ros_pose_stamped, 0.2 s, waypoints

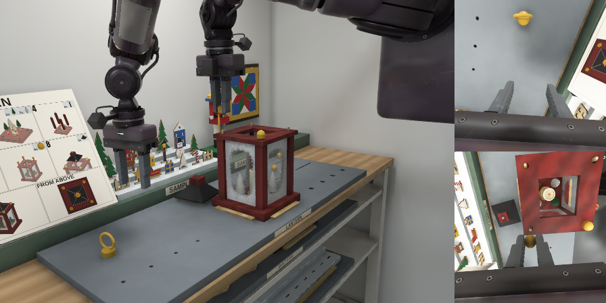R 505 59 265, -1 0 -100, -100 -1 1, 17. L 568 277 132, 0 0 -100, 98 19 0, 52. Base. Camera -82 719 391, 64 -73 -26, -76 -65 -3
right_pose: {position: {x: 0.5053, y: 0.0594, z: 0.2647}, orientation: {x: 0.711, y: -0.704, z: -0.003, w: 0.001}}
right_gripper: {position: 0.0169}
left_pose: {position: {x: 0.5682, y: 0.2766, z: 0.1323}, orientation: {x: -0.637, y: -0.771, z: 0.001, w: 0.000}}
left_gripper: {position: 0.0517}
base: {forward: 0.0000, left: 0.0000, turn_left: 0.000}

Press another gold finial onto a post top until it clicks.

right_pose: {position: {x: 0.5055, y: 0.0603, z: 0.2520}, orientation: {x: 0.710, y: -0.704, z: -0.005, w: -0.003}}
right_gripper: {position: 0.0000}
left_pose: {position: {x: 0.5686, y: 0.2753, z: 0.1325}, orientation: {x: -0.638, y: -0.770, z: 0.000, w: 0.001}}
